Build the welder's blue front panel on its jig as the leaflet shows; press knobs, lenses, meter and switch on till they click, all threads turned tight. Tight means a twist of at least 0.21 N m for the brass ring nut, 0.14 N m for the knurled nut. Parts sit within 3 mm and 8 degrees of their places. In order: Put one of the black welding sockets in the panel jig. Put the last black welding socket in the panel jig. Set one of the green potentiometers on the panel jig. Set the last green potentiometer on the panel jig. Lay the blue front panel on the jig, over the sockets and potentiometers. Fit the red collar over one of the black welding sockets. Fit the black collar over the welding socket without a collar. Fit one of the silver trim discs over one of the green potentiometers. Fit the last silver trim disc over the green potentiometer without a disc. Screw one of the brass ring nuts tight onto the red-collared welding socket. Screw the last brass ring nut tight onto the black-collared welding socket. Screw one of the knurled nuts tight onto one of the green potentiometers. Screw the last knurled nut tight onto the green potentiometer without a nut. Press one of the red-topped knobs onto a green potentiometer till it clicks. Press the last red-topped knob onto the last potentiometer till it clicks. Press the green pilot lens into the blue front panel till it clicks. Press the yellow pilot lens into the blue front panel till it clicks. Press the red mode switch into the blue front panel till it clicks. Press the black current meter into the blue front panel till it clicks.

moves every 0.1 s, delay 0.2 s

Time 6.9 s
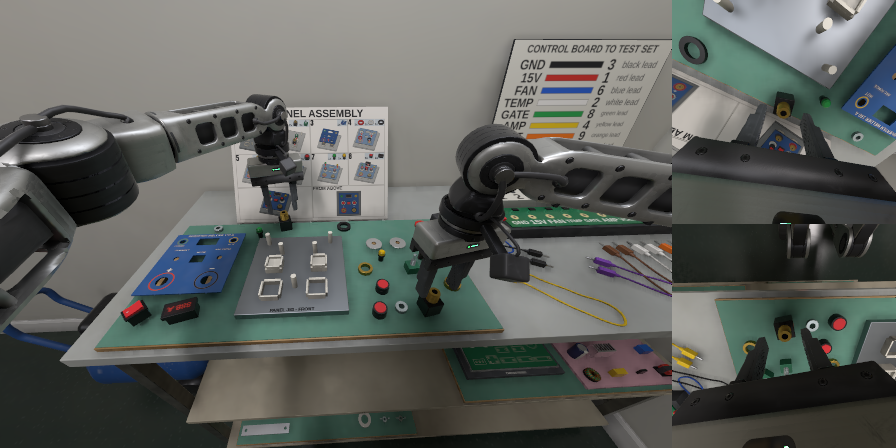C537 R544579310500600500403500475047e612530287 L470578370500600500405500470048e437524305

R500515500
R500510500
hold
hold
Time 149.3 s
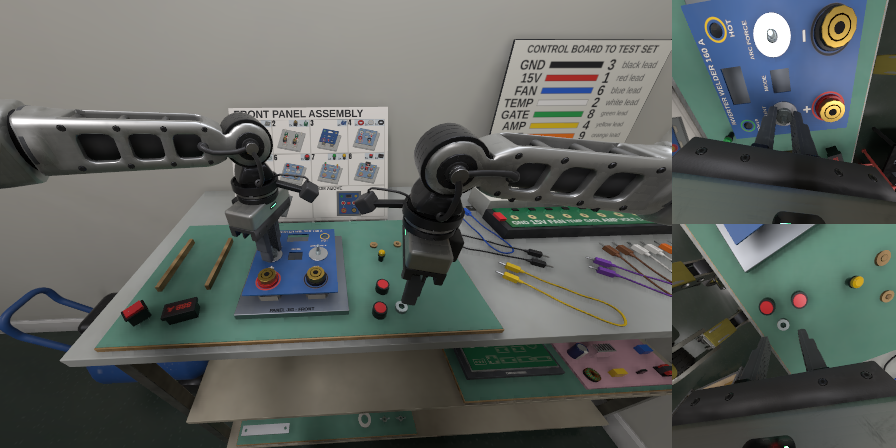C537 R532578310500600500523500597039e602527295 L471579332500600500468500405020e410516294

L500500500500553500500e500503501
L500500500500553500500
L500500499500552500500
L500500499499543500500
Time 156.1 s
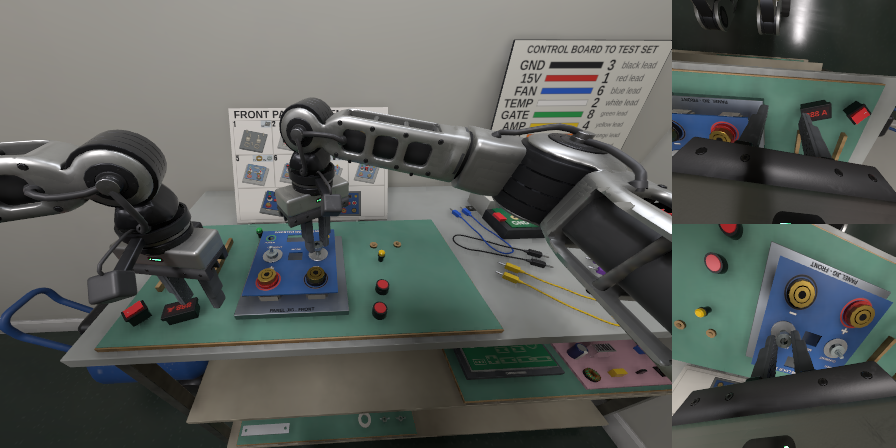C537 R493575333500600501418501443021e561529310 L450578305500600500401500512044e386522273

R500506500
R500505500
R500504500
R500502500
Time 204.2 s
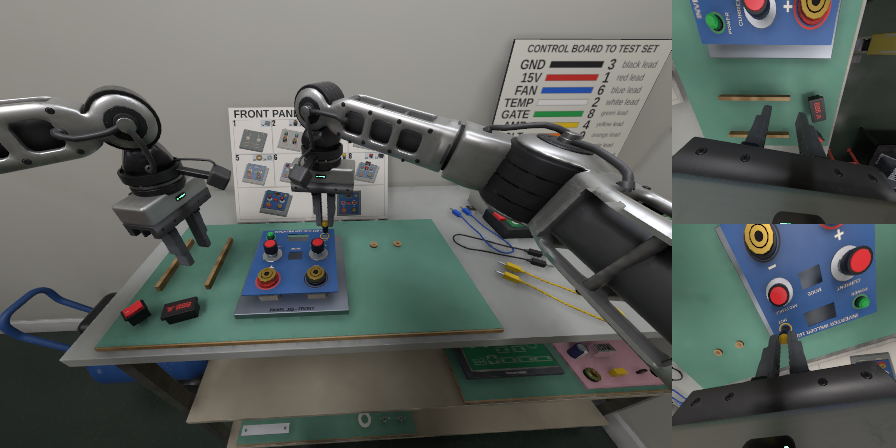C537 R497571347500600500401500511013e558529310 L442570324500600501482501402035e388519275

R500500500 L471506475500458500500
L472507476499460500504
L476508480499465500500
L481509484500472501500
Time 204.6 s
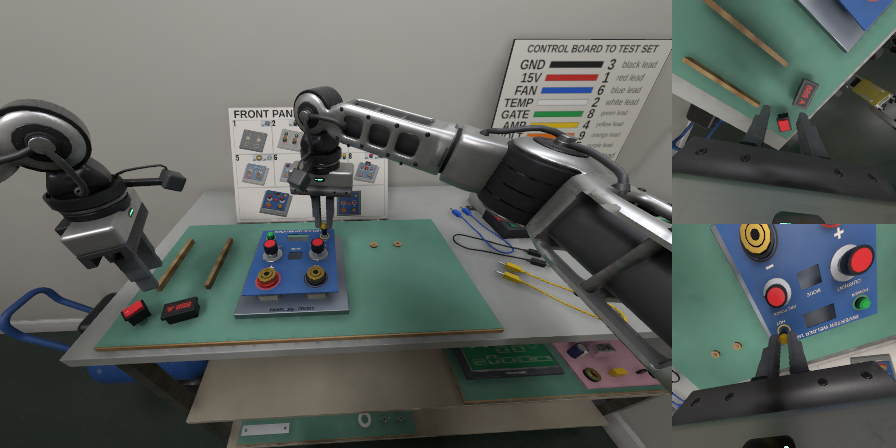C537 R496573347500600500401500511013e557529311 L427573312500600501550500413042e379523261

L488510489500482501500
L494509494499491500500
L498506498499496500500
L499502500500499500500
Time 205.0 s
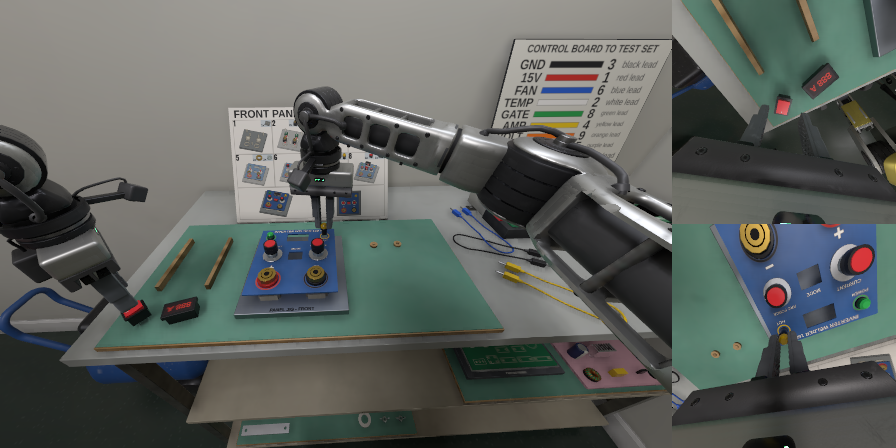C537 R496573347500600500401500511013e557529310 L420576305500600500577500437042e374527250

hold
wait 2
R500501500
R500502500
R500504500
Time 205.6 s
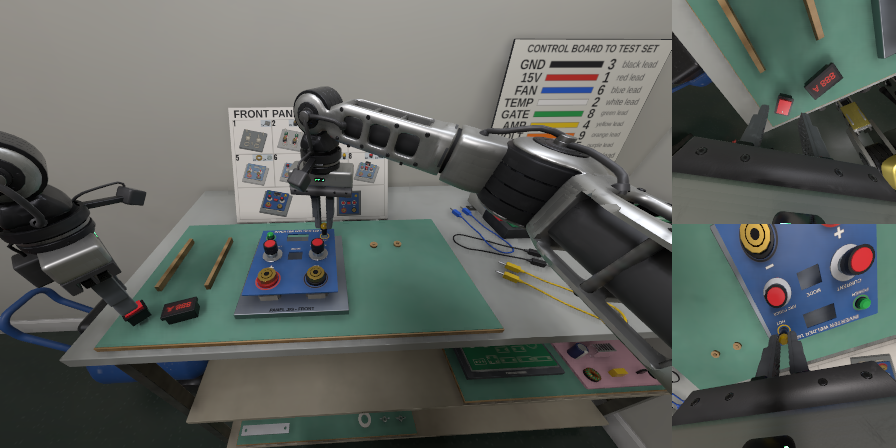C537 R496573347500600500401500511013e557529310 L420577305500600500578500438042e374528249

R500505500
R501505500
R501505500
R500505500
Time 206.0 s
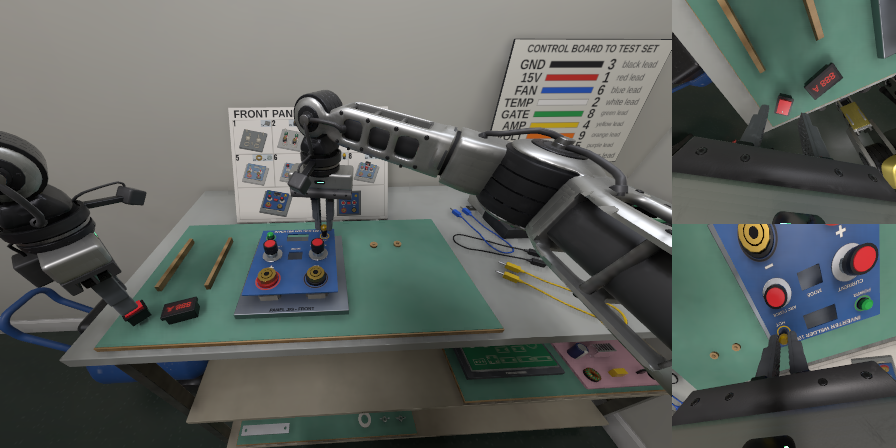C537 R496574347500600500401500511013e557530310 L420577305500600500578500438042e374528249

R500506500
R500506500
R500505500
R500505500
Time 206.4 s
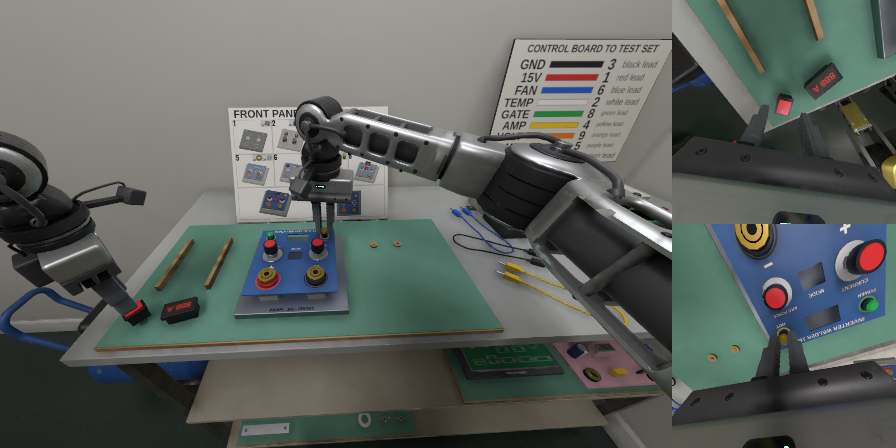C537 R496576347500600500401500511013e558531311 L420577305500600500578500438042e374528249

R500505500
R500505500
R500508500
R500510500
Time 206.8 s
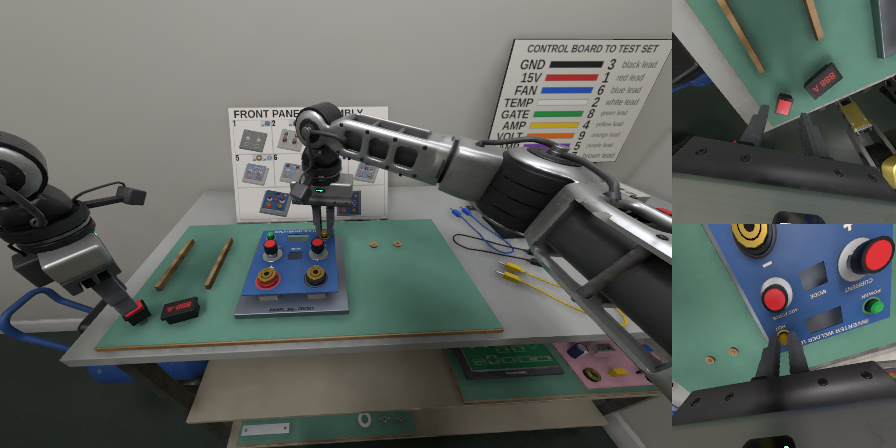C537 R496578347500600500401500511013e558532311 L420577305500600500578500438042e374528250

R500511500
R500500500
hold
hold
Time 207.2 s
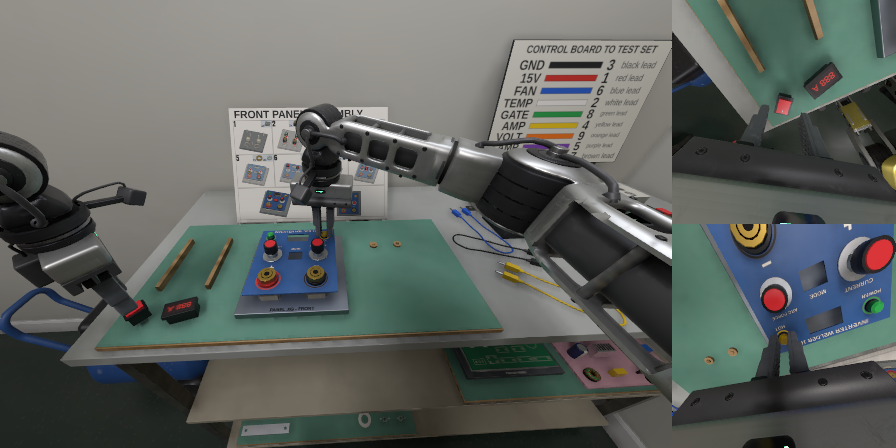C537 R496578347500600501401500511013e558532311 L420577305500600500578500438042e374528250

hold
hold
hold
R500500500500500500510 L500509501500501500500
L500516501500503500500
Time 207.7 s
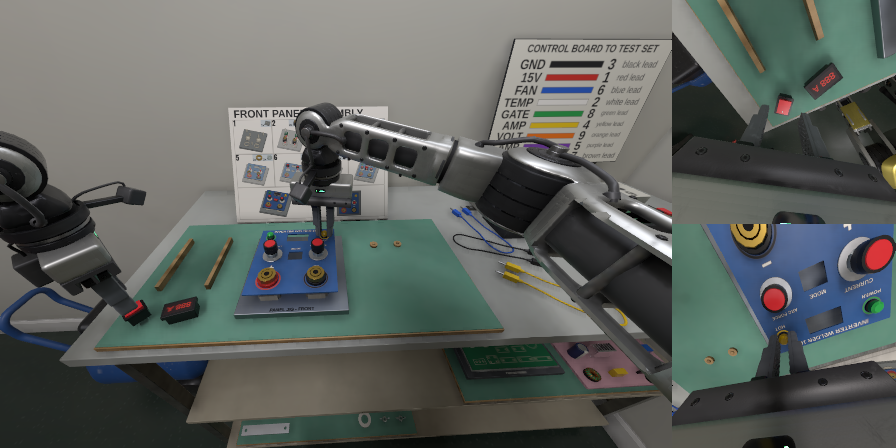C537 R496578347500600500401500511013e558532311 L420577305500600500578500438042e374528249

L500517500
L500513500
L500507500
hold
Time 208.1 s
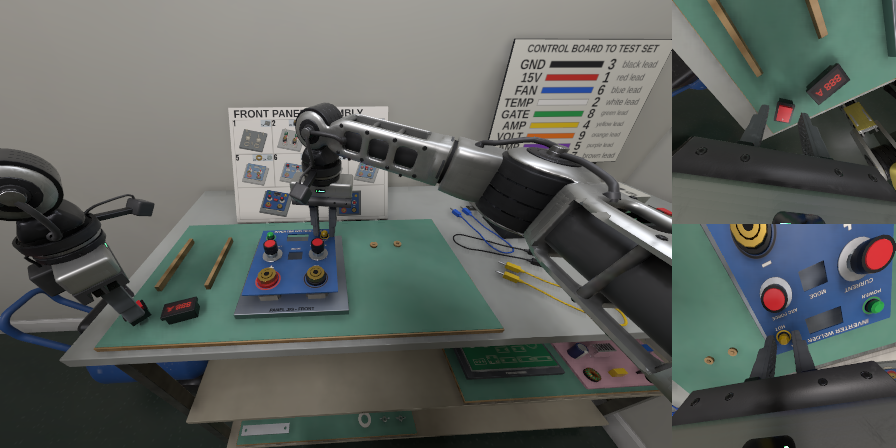C537 R496578347500600500401500511023e558532311 L420582306500600500577500436042e374529250

hold
L500500500500500500473
hold
hold
hold
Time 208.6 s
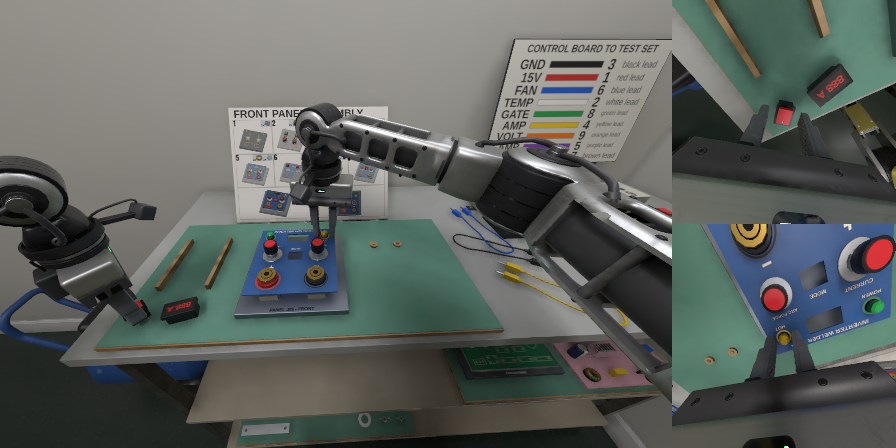C537 R496578347500600500401500511023e558532311 L420584306500600500577500436042e374529250

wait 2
R500493500 L500490500
R502485499500500500504 L502479501500498500500
R513479495 L511473505500488500500
R527478491500500500506 L523472510500476500500
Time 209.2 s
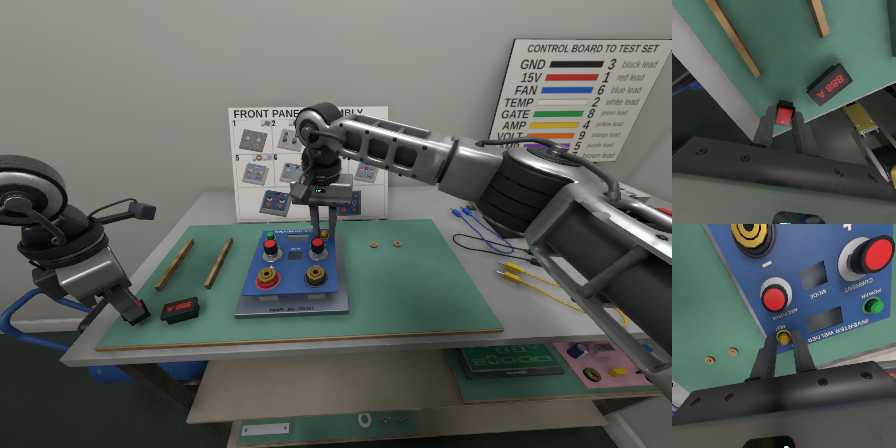C537 R496577347500600500401500511023e558532310 L420583305500600500577500436024e374529249

R538478488 L534474515500465500500
R544480485499500500507e545485491 L540478517500458500500e519479539
R546484484e546485488 L542482518500455500500e523475538
R545487484500500500504e543489486 L542485518500455500500
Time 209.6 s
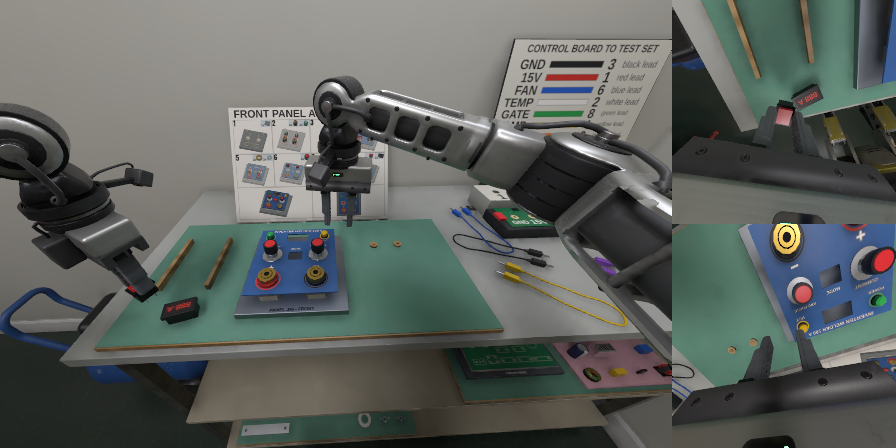C537 R506568344500600501401500511033e568528310 L428571309500600500593500463024e378524259

R539493486e537490485 L542488518500455500500
R532498489499500499500e529491486 L542490518500454500500
R521503492 L542491519501454500500
R511505496 L543492519501455499500
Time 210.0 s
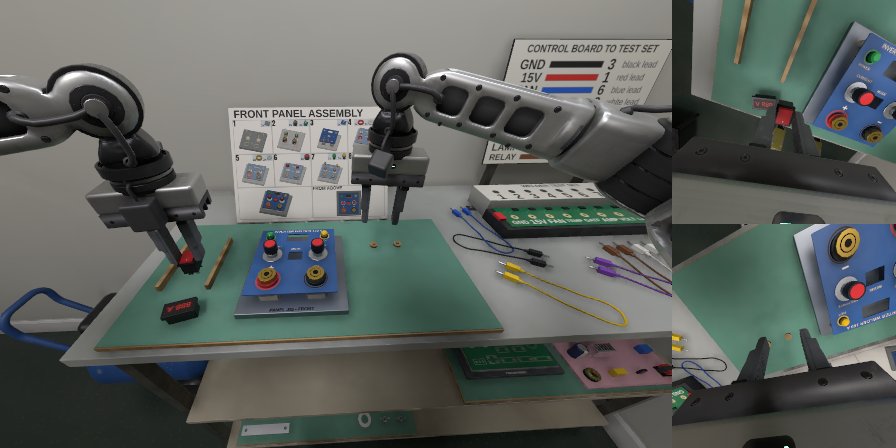C537 R524563337500600501401500511044e587522303 L446564317500600500596501528024e389514275

R504504499 L542494518500455499500
L541496518500455500500
L539499517500457500500
L536501515501461500500
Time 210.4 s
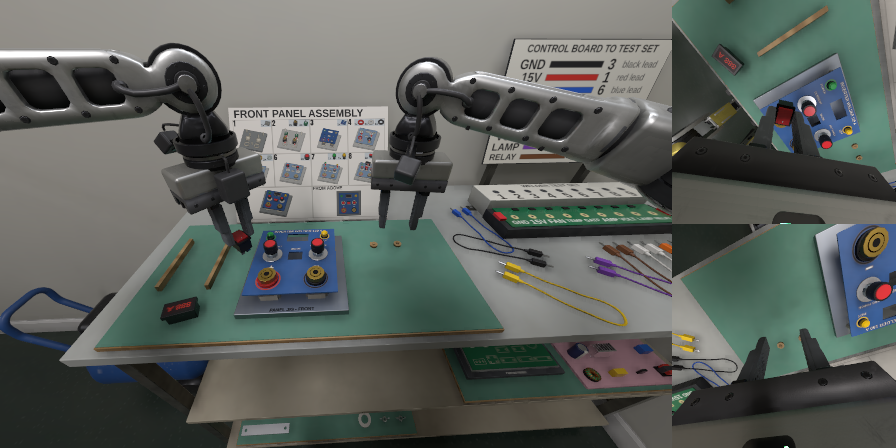C537 R530564335500600500401500511044e592522301 L465561325500600500558500582024e403508287

L528505512501470500500
L519510508500479500500
L510518504500489499500
L503522502
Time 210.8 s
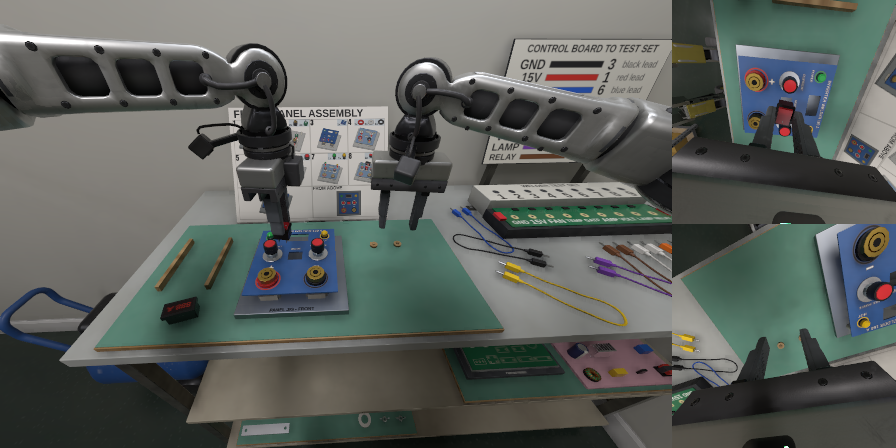C537 R530564335501600500401501511044e592522301 L480561331499600500506500600024e418505294

L500520500
L499514500
L500507500
hold
